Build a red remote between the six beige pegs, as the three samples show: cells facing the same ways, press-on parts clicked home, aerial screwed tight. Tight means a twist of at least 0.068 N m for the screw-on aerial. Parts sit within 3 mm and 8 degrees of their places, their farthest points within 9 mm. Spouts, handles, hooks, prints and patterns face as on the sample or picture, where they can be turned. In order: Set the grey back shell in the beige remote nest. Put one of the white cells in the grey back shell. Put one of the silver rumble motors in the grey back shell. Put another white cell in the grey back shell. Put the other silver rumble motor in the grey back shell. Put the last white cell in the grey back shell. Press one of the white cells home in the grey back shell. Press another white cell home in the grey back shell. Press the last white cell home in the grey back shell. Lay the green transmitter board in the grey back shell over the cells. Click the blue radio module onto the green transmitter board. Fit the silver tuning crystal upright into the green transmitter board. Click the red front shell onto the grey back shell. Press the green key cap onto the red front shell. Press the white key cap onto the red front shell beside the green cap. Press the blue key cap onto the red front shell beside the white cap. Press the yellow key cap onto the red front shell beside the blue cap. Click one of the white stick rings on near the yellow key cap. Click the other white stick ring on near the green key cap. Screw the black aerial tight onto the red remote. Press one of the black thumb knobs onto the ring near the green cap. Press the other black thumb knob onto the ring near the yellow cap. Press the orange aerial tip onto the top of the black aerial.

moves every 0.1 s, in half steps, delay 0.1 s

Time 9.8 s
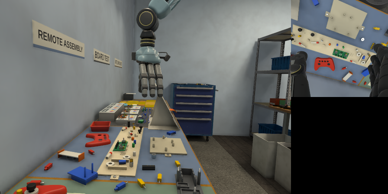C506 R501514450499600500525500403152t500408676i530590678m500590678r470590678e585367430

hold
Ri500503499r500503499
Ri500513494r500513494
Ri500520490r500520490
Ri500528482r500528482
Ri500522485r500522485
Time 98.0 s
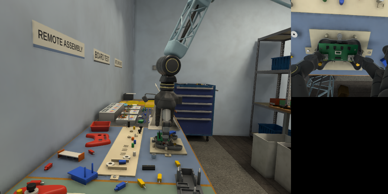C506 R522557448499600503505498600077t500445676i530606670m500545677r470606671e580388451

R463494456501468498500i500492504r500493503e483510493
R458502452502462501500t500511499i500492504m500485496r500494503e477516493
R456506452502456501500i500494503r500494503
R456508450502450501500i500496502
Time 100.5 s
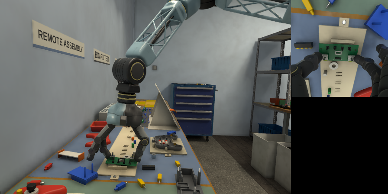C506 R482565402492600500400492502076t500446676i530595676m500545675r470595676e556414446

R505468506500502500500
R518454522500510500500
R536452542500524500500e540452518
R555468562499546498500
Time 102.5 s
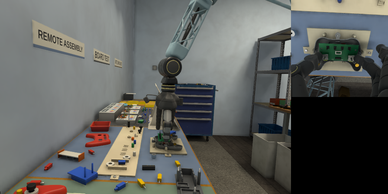C506 R523559450497600500505500600076t500446676i530595676m500545675r470595676e581389454

R499508496495498496500e510520528
R501512498
R501512498
R501510498
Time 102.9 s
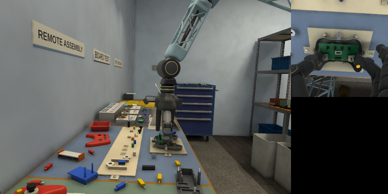C506 R523561450499600498504502600076t500446676i530595676m500545675r470595676e582392458

R500510500
R500508500
R500506500
R500504500
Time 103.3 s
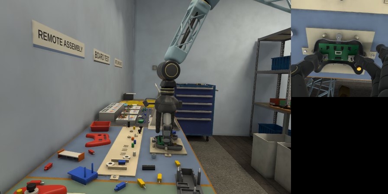C506 R523563449499600498504502600076t500446676i530595676m500545675r470595676e581393458

hold
hold
R500500500
hold
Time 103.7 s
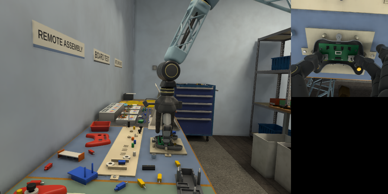C506 R523563449499600498504502600076t500446676i530595676m500545675r470595676e580393457

hold
hold
Rt500509499m500487499r500499500
R501502498t500504500m500494500
Rt500499500m500500501r500501500
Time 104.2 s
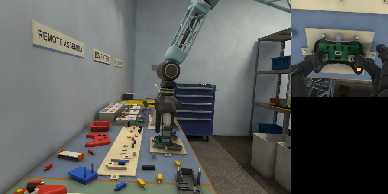C506 R523563450499600498504502600076t500446676i530595676m500545675r470595676e581393457

R501504498m500500501r500501500
Rt500499500m500500502
Rt500489501i500529481m500496500r500529481
Rt500493501i500525484m500490499r500525484
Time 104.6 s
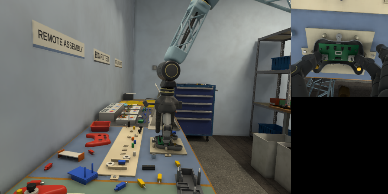C506 R523563449499600498504502600079t500444676i530595676m500547676r470596676e580393457

Rt500498501i500513492m500485498r500512492
Rt500501500i500493505m500485497r500495503
Rt500502500i500492505m500488498r500492506
Ri500492505m500489496r500492505
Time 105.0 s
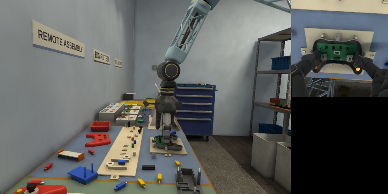C506 R523563450499600498504502600077t500442677i530614665m500542675r470614665e581393458

R500500500t500498500i500492505m500493497r500492505
Ri500493504r500492505
Ri500493504r500492505
Rt500503500i500492504m500492493r500492504
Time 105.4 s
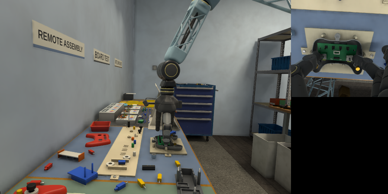C506 R523563450499600497504503600077t500441676i530603672m500541674r470604672e582394458

hold
R500500500i500494503r500496502
Rr500497501
hold
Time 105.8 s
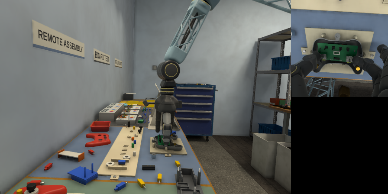C506 R523563450499600497504503600076t500441676i530597675m500540669r470597675e582393458

hold
R500500500500500500500
hold
hold
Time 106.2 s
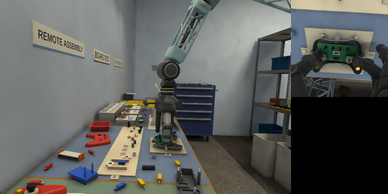C506 R523563450499600497504503600076t500440676i530595676m500540669r470595676e582394459

hold
hold
R501500498t500502500m500497499
R500504494t500501500m500500501
R500504492t500499500m500501501
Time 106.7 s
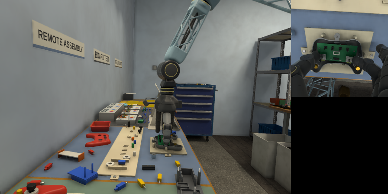C506 R523563450499600497504503600077t500440676i530595676m500540668r470595676e582393458

Rm500500502
Rt500496500m500499502
Rm500499503
Rt500492501m500501506
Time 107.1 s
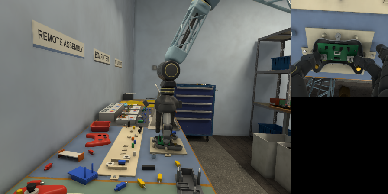C506 R523563450499600497504503600079t500441676i530595676m500544672r470595676e582394458

Rt500491501
Rt500490501m500500504
Rt500489500m500499500
Rt500488500
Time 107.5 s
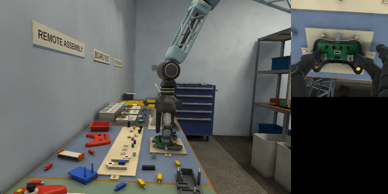C506 R523563450499600497504503600081t500441677i530595676m500545677r470595676e582394459

Rt500487499
Rt500486499
hold
Rt500485499
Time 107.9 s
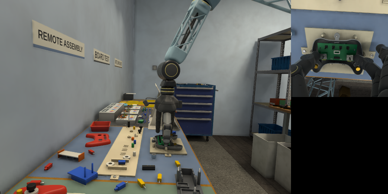C506 R523563450499600497504503600081t500439677i530595676m500544676r470595676e582394459

Rt500484498
Rt500484498
R500502494t500483498
R501500496t500483497
R501498498t500482497
R499496498
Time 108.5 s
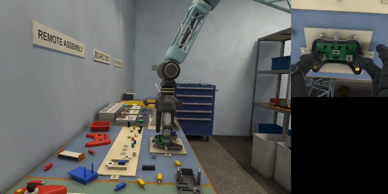C506 R524563451499600497505503600083t500437677i530595676m500544676r470595676e582393459

R497496495
hold
Rm500502500
Rt500497499i500509496m500503502r500508496
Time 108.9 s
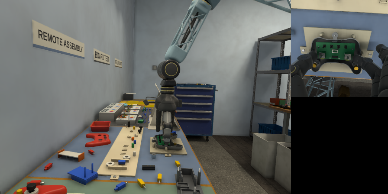C506 R523562451499600497504503600091t500428676i530595676m500543675r470595676e582393459

Rt500504501i500519490m500506503r500519490
Rt500506501i500520488m500509502r500520488
Ri500516489m500510501r500518488
R500494500t500503500i500512490m500510500r500513490
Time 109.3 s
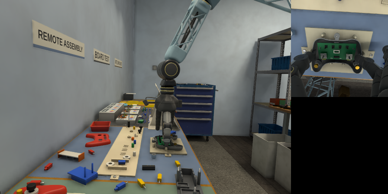C506 R523562450499600497504503600099t500427676i530613666m500550678r470612666e582393458

R500488500t500503500m500510500
R500482500t500504500i500505496m500510500r500504497
R502480501m500506500
R500478500t500503500i500502499m500501500r500501499
